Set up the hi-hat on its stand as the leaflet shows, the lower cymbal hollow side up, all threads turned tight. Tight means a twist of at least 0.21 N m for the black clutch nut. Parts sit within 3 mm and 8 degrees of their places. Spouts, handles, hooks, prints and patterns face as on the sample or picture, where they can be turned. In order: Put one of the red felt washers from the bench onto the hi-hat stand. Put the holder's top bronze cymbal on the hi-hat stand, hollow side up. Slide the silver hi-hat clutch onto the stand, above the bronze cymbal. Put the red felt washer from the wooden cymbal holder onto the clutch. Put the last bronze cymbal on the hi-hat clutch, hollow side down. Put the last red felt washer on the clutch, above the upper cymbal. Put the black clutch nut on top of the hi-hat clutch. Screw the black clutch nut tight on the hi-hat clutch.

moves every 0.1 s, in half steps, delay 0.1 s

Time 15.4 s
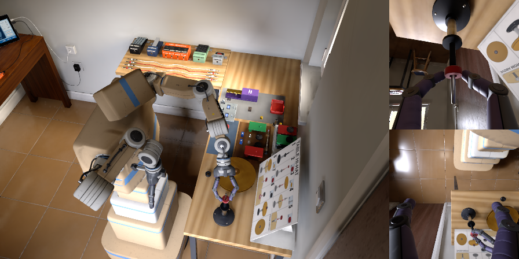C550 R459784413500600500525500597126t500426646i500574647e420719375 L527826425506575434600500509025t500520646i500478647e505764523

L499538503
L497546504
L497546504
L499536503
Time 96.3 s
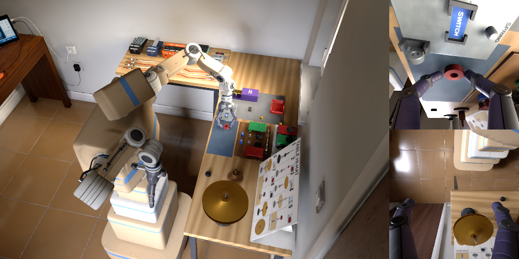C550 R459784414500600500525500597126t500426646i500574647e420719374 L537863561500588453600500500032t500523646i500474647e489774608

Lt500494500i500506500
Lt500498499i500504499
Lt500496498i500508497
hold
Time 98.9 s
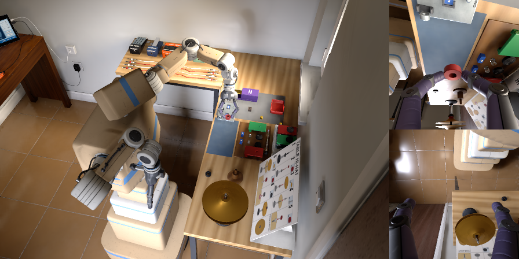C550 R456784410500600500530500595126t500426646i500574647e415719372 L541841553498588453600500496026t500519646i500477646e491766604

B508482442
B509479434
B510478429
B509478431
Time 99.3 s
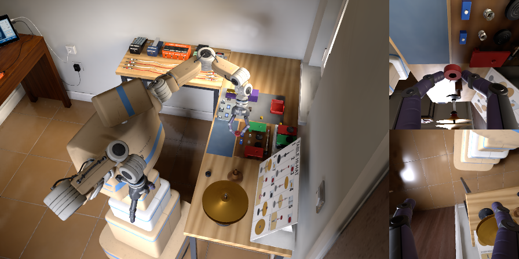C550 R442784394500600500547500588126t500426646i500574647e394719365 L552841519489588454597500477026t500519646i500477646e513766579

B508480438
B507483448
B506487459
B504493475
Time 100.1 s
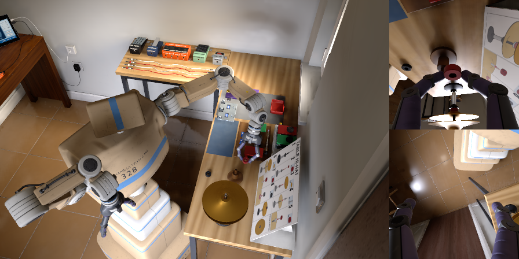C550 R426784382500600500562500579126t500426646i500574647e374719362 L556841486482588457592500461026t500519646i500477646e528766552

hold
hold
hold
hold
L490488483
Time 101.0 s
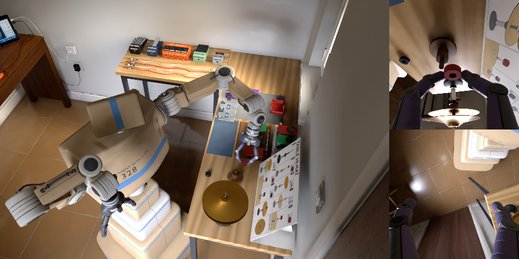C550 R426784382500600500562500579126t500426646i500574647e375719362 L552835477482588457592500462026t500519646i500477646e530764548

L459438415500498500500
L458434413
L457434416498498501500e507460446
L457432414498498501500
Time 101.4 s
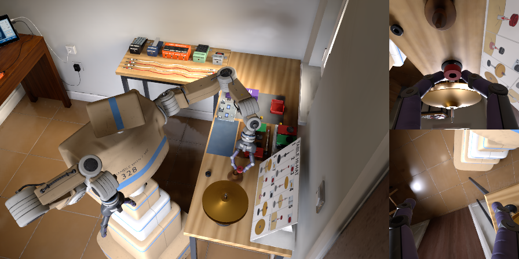C550 R426784382500600500562500579126t500426646i500574647e375719362 L543821457483588457593500463026t500519646i500477646e532757537

L457432416500496500500
L457438416
L457446414
L457460416498498501500
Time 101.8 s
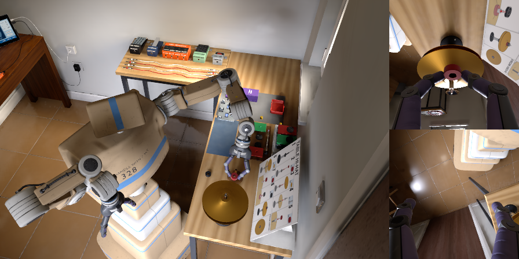C550 R426784382500600500562500579126t500426646i500574647e375719362 L535810441484589457594500465026t500519646i500477646e531748522

L459474420
L468494438
L480510463
L490508485
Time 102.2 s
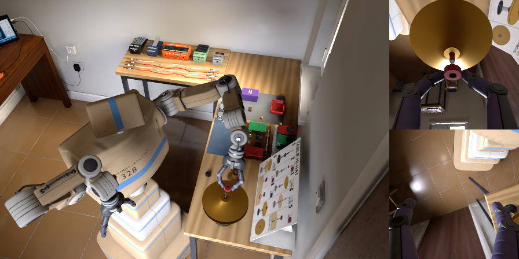C550 R426784382500600500562500579126t500426646i500574647e375719362 L528806425484589457594500465026t500519646i500477646e530747510

L496502497
hold
hold
L498498501499498498500
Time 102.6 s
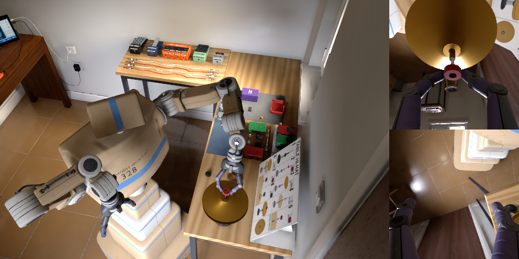C550 R426784382500600500562500579126t500426646i500574647e374719362 L527807424484588456594500465026t500519646i500477646e530747509

hold
L499504503500500500500
L497514504500502500500
L499522503
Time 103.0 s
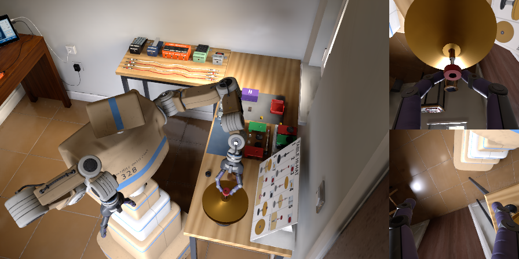C550 R426784382500600500562500579126t500426646i500574647e374719362 L527809424484588456594500466026t500519646i500477646e531748510

L498522501
L498516501
hold
L497500504
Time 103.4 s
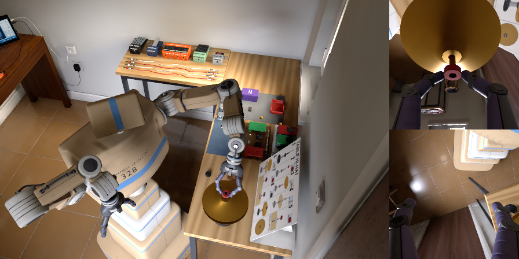C550 R426784382500600500562500579126t500426646i500574647e375719362 L527813424484588456594499465026t500519646i500477646e532750510

hold
hold
L498500501
L498504501
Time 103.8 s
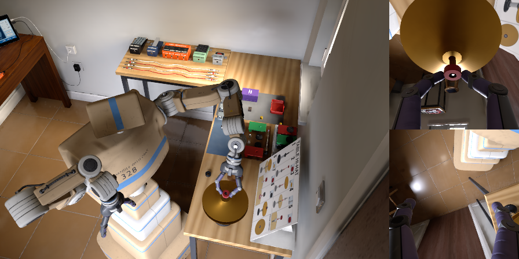C550 R426784382500600500562500579126t500426646i500574647e374719362 L527813424484588456594499465026t500519646i500477646e532750510

L499506503
L499508503
L499510503
L498492501
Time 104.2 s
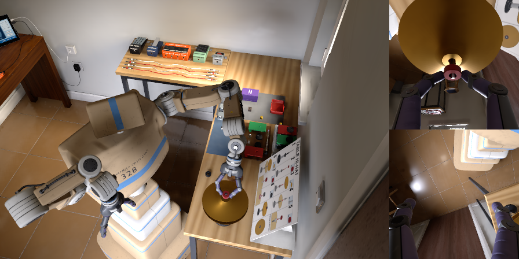C550 R426784382500600500562500579126t500426646i500574647e375719362 L527815424484588456594499465026t500519646i500477646e532752510

hold
hold
hold
hold
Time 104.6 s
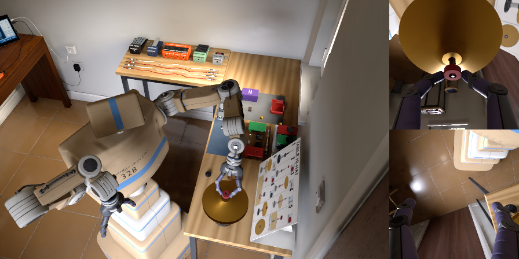C550 R426784382500600500562500579126t500426646i500574647e375719362 L527814424484588456594499465026t500519646i500477646e532751510

hold
L496494502
L496490502
L498490501
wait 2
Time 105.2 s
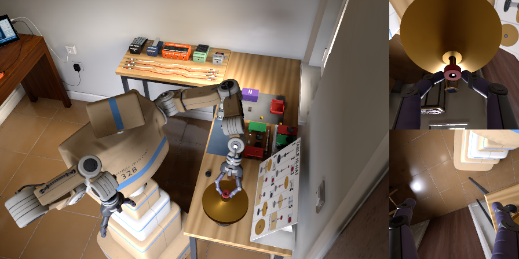C550 R426784382500600500562500579126t500426646i500574647e375719362 L527813424484588456594499465026t500519646i500477646e532750510

hold
hold
hold
L497498504
hold
L499498503
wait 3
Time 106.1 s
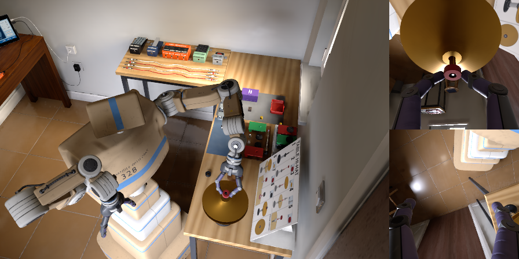C550 R426784382500600500562500579126t500426646i500574647e375719362 L527813424484588456594499465026t500519646i500477646e532750510

L498502501498498501500
L498506501
L498508501
L498508501
L499508503
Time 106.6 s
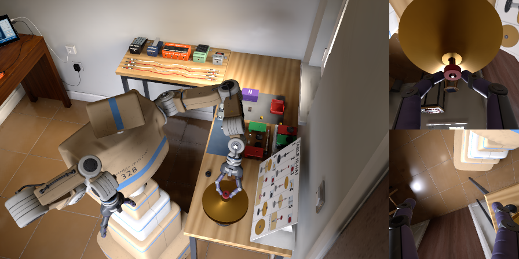C550 R426784382500600500562500579126t500426646i500574647e375719362 L527815424484588455594500466026t500519646i500477646e532752510

L499508503
L498508501
L498510501
L498510501
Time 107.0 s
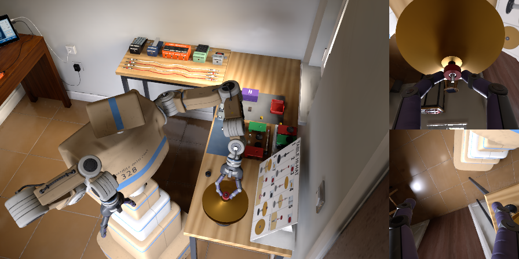C550 R426784382500600500562500579126t500426646i500574647e375719362 L527817424484588455594500466026t500519646i500477646e533753510

L499508503
L499508503
L499508503
hold
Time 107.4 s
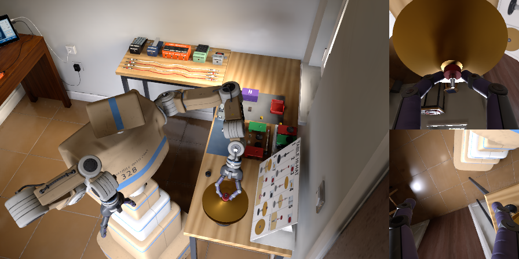C550 R426784382500600500562500579126t500426646i500574647e375719362 L527820424484588455594500466026t500519646i500477646e533755510

hold
hold
Lt500498500i500502500
Lt500501500i500501500
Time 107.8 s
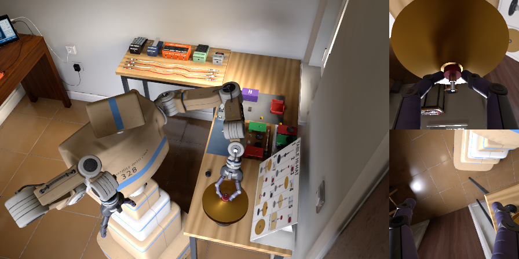C550 R426784382500600500562500579126t500426646i500574647e375719362 L527820424484588455594500466026t500519646i500477647e533755510

Lt500502500i500498500
Lt500504500i500496500
Lt500512500i500490500
Lt500510500
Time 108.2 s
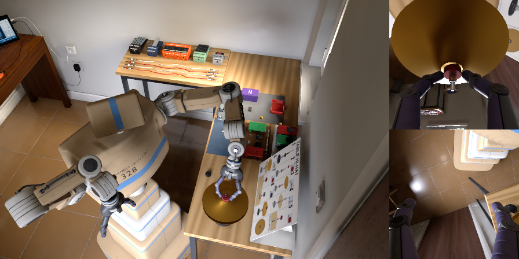C550 R426784382500600500562500579126t500426646i500574647e375719362 L528820424484588455594500466035t500524646i500473647e533755510

Li500496500
hold
L500492509
L505482524
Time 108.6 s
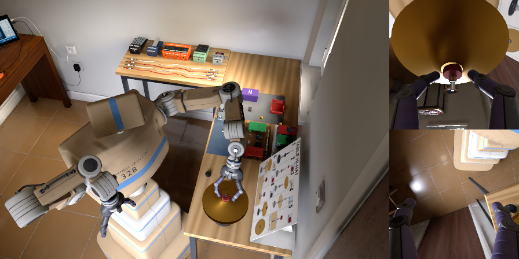C550 R426784382500600500562500579126t500426646i500574647e375719362 L528819425484588455594500466046t500531646i500468647e533755511

L511470541t500497499i500504499
L515464555500502500500t500495499i500507499
L514474566500510500500t500498500i500503500
L510494582496522502500t500501500i500500501
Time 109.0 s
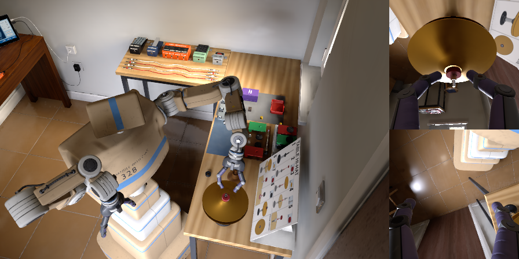C550 R426784382500600500562500579126t500426646i500574647e374719362 L531814438482588455592499462039t500528646i500473646e533753521

L505514593495530504500
L500532598495534504500t500501500i500499500
L496546593495536504500
L491556588495534504500e492526557
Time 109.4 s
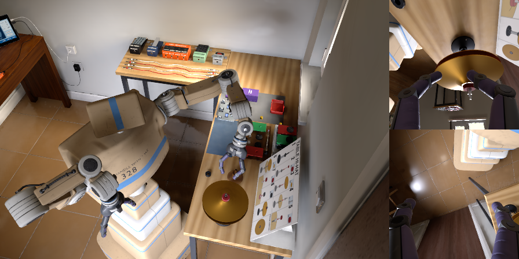C550 R426784382500600500562500579126t500426646i500574647e375719362 L531820455470585457582500443041t500530646i500472647e532759537

L487564584495534504500
L483568579495534504500
L477572573495534504500
L470576568496536506500
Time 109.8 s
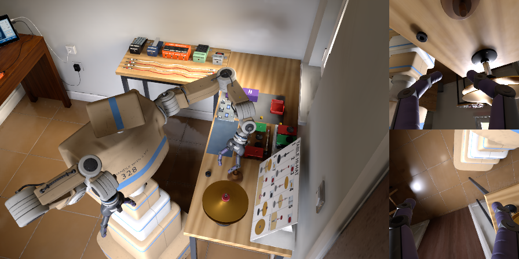C550 R426784382500600500562500579126t500426646i500574647e375719362 L528835473457582463565500424041t500529646i500472647e531765546

L464572555496536506500
L459566544497536504500
L458556533497532504500
L465538519497524504500
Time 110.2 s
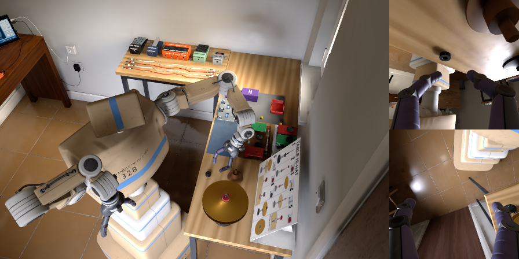C550 R426784382500600500562500579126t500426646i500574647e375719362 L520850483445579473544500410041t500529646i500472647e531770546

L476522509499514503500
hold
hold
hold
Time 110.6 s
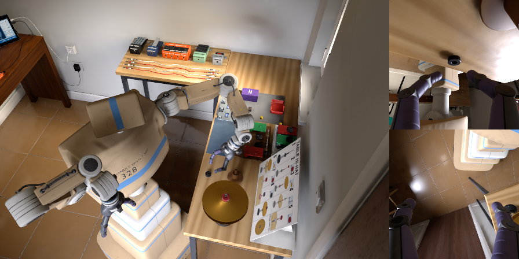C550 R426784382500600500562500579126t500426646i500574647e375719362 L517853484443578476539500408041t500529646i500472647e532772544

hold
hold
L497498499
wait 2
L497496499
hold
L497500499
L487514495500502500500
L478530491
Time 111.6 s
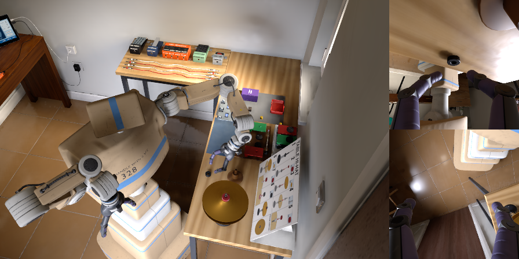C550 R426784382500600500562500579126t500426646i500574647e375719362 L516854484443578476538500408041t500529646i500472647e532772544

L475536490
L476534492
L480528494
L485520496
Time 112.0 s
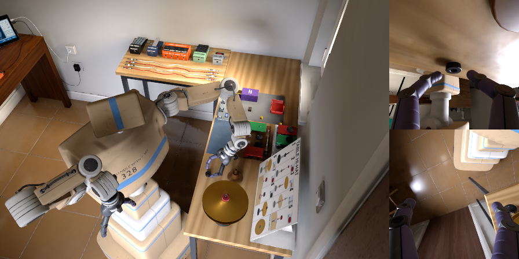C550 R426784382500600500562500579126t500426646i500574647e375719362 L512862482442578477538500407041t500529646i500472647e533776542

L492510497
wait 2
Lt500496500i500505500
hold
Lt500496500i500505500
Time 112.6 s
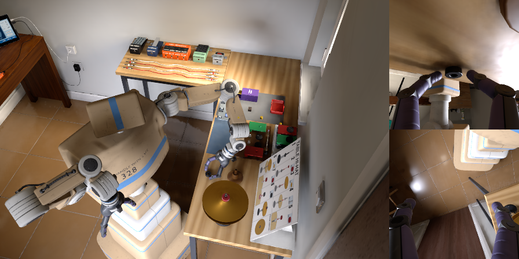C550 R426784382500600500562500579126t500426646i500574647e375719362 L511864481442578477538500407038t500528646i500473647e533777541

Lt500496500i500505500
Lt500496500i500505500
Lt500496500i500505500
Lt500496500i500505500
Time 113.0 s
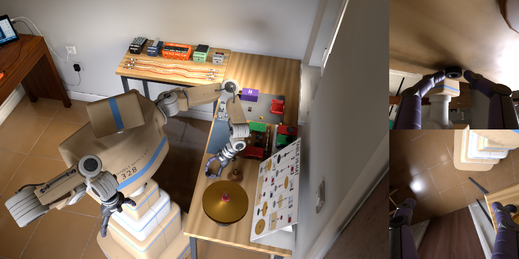C550 R426784382500600500562500579126t500426646i500574647e375719362 L511864481443578477538500407028t500523646i500478647e533777541

Lt500501500i500501500
Lt500498499i500506498
Lt500494498i500511496
Li500510497
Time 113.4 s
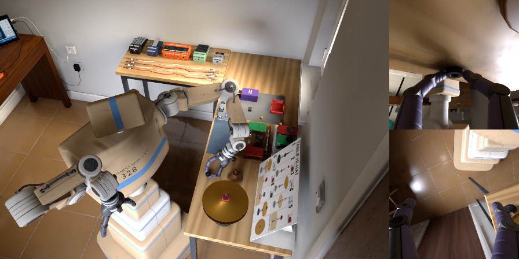C550 R426784382500600500562500579126t500426646i500574647e375719362 L511864481443578477538500407026t500522646i500480646e533777541

Lt500496499i500505499
Lt500497499i500503499
Li500504499
hold
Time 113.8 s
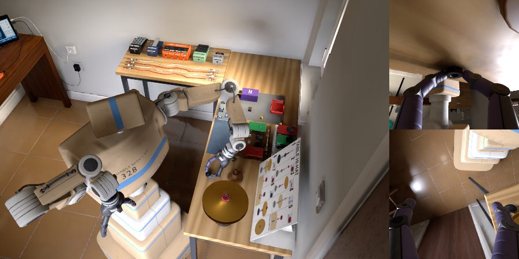C550 R426784382500600500562500579126t500426646i500574647e375719362 L511864481443578477538500407025t500521645i500480646e533777541

L497494499
L497476499
L500454496500498500500e498474505
L504432485500494500500
L507416472500492500500
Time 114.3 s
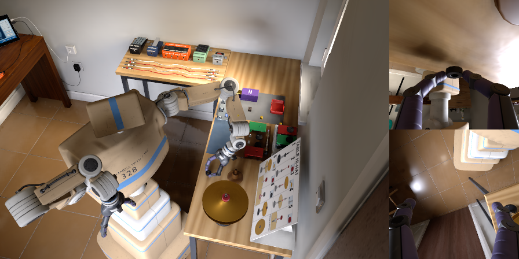C550 R426784382500600500562500579126t500426646i500574647e375719362 L511857481443578476539500408025t500521645i500480647e532773543

L508406456500490500500i500505498
L511402444500488500500t500496499i500506498
L509408436501490502500t500495499i500508498
L508412429501492502500t500496499i500506498
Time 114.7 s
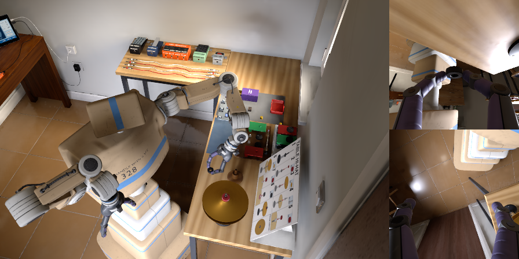C550 R426784382500600500562500579126t500426646i500574647e375719362 L514836469446579471547500412024t500521645i500480646e533766540

L508416425500492500500t500497500i500504499
L507420421498492501500
L509424418498492501500t500497499
L511426413500492500500e499456423
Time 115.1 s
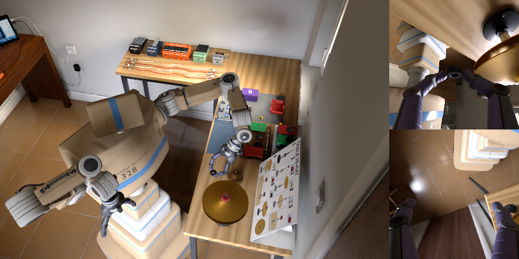C550 R426784382500600500562500579126t500426646i500574647e375719362 L516821454447578468551500414025t500522646i500480646e534758528

L514432409500492500500e492454413
L518440409497494499500i500505499
L529456413497494499500
L535474421500494500500t500496499i500506498
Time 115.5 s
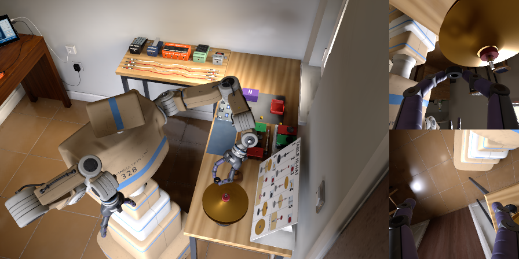C550 R426784382500600500562500579126t500426646i500574647e375719362 L520807434448578466555500417025t500521646i500480647e531749509

L535496448t500495499i500508498
L529510473499496498500i500509497
L517510494i500507498
Lt500497499i500504499
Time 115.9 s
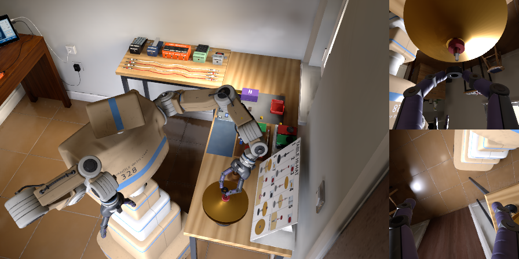C550 R426784382500600500562500579126t500426646i500574647e374719362 L527807424449579465558501418024t500521646i500480647e528748497

hold
L498498501
L498498501
hold
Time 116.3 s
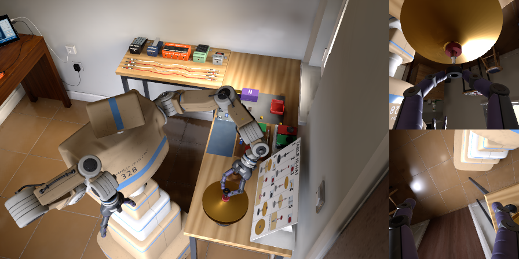C550 R426784382500600500562500579126t500426646i500574647e374719362 L527807424450579464558500419025t500521646i500480647e528748497

hold
hold
L497500504
L496500506
hold
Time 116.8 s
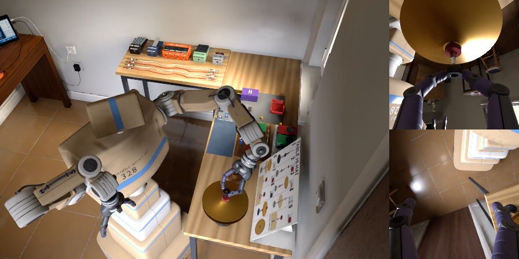C550 R426784382500600500562500579126t500426646i500574647e374719362 L527808424450579464558500419025t500521646i500480647e528749498

hold
hold
L498508501498500501500
L498518501
L498522501
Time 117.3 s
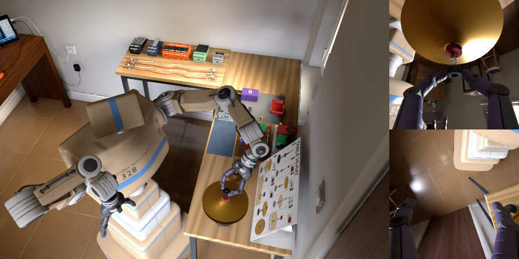C550 R426784382500600500562500579126t500426646i500574647e374719362 L527809424449578464558500419025t500521646i500480647e529750498

L496518502
L496510502
hold
hold
